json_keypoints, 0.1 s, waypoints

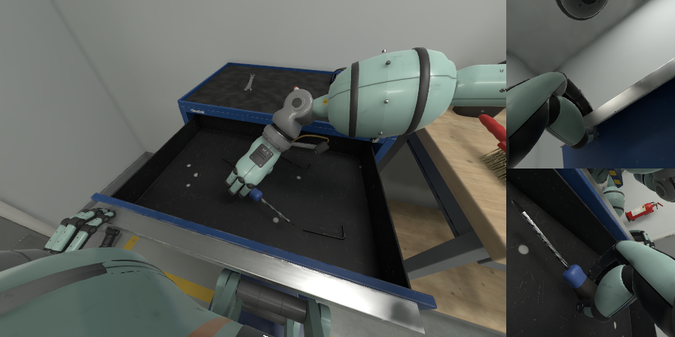R 367 118 52, 14 37 -92, -93 36 0, 25, tips 18 26 124, 21 66 125, 4 66 125, -12 63 122. L 191 338 79, 100 0 3, 3 1 -100, 12, tips 14 -36 123, 18 -63 125, 3 -63 124, -12 -63 121. Camera 124 23 397, 65 20 -73, 29 -96 0
{"right": {"points": [350.2, 73.9, 162.4, 388.2, 110.0, 52.2, 346.3, 126.0, 52.0], "thumb": [17.8, 26.4, 124.1], "index": [21.4, 66.2, 125.4], "middle": [3.9, 66.2, 124.9], "ring": [-12.5, 63.2, 121.6]}, "left": {"points": [70.6, 338.8, 76.3, 190.9, 338.5, 63.6, 190.1, 338.2, 95.3], "thumb": [13.6, -36.1, 122.9], "index": [18.0, -62.5, 124.5], "middle": [3.2, -63.0, 124.2], "ring": [-12.4, -63.2, 121.2]}}

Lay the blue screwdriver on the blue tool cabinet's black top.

{"right": {"points": [385.8, 45.8, 242.2, 421.1, 81.5, 132.2, 394.1, 94.9, 132.0], "thumb": [18.7, 68.4, 103.1], "index": [19.9, 41.3, 115.3], "middle": [4.7, 53.2, 119.9], "ring": [-11.6, 57.2, 119.6]}, "left": {"points": [70.6, 339.1, 76.1, 190.7, 338.9, 67.3, 190.4, 338.8, 87.3], "thumb": [18.6, -70.1, 106.0], "index": [19.6, -37.4, 113.7], "middle": [5.0, -50.4, 119.1], "ring": [-11.9, -56.7, 119.1]}}
